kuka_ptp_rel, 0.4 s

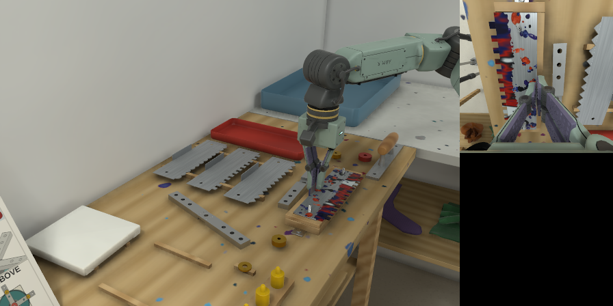R joints 48 107 -80 124 -70 89 -27, 593 109 865, 0 0 -100, 97 23 0, 1. Torso joints 578. Base. Camera 67 890 1366, 65 -63 -43, -70 -71 0

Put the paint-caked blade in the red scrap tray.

PTP_REL {A1 0.15, A2 0.81, A3 1.49, A4 -0.63, A5 1.40, A6 0.87, A7 -0.18}
GRIP(0.1)
